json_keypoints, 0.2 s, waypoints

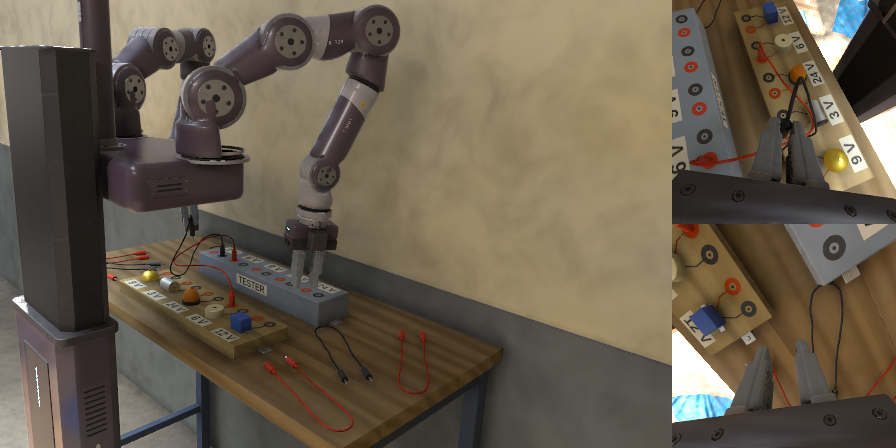R 224 -266 956, -5 9 -100, 92 -38 -8, 26. L 211 133 991, -26 -62 -74, -88 46 -8, 11. Base. Camera -514 -1049 1348, 70 67 -25, 70 -71 5
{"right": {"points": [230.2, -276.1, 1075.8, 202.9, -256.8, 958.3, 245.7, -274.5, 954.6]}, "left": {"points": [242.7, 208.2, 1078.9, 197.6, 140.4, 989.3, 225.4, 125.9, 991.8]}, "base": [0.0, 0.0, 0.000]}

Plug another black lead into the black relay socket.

{"right": {"points": [215.7, -337.8, 1053.9, 177.6, -345.8, 938.0, 219.1, -366.5, 935.2]}, "left": {"points": [243.7, 219.2, 1025.9, 199.5, 137.5, 949.3, 218.0, 130.0, 949.3]}, "base": [0.1, -0.1, -0.001]}
